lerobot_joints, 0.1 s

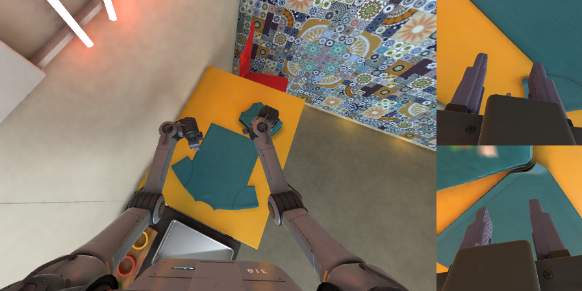R joints 22 -4 -13 70 40 -92 25, 540 -189 906, 0 0 -100, -79 -61 0, 45. L joints 19 -1 -7 71 -64 -89 -6, 488 129 884, 1 0 -100, -98 -22 -1, 49. Torso joints 593. Base. Camera 212 2 1697, 31 1 -95, 3 -100 0
{"right_j1.pos": 21.7, "right_j2.pos": -3.5, "right_j3.pos": -12.8, "right_j4.pos": 70.0, "right_j5.pos": 40.4, "right_j6.pos": -92.4, "right_j7.pos": 25.4, "right_grip.pos": 48, "left_j1.pos": 19.0, "left_j2.pos": -1.3, "left_j3.pos": -6.7, "left_j4.pos": 71.0, "left_j5.pos": -64.2, "left_j6.pos": -89.1, "left_j7.pos": -6.4, "left_grip.pos": 52, "t1.pos": 592.7, "forward.pos": 0.0, "left.pos": 0.0, "turn_left.pos": 0.0}

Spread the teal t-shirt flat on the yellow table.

{"right_j1.pos": 21.2, "right_j2.pos": -3.7, "right_j3.pos": -13.3, "right_j4.pos": 70.3, "right_j5.pos": 42.3, "right_j6.pos": -92.3, "right_j7.pos": 27.5, "right_grip.pos": 45, "left_j1.pos": 17.9, "left_j2.pos": -2.3, "left_j3.pos": -6.8, "left_j4.pos": 71.9, "left_j5.pos": -67.4, "left_j6.pos": -90.3, "left_j7.pos": -8.8, "left_grip.pos": 49, "t1.pos": 592.7, "forward.pos": 0.0, "left.pos": 0.1, "turn_left.pos": 0.0}
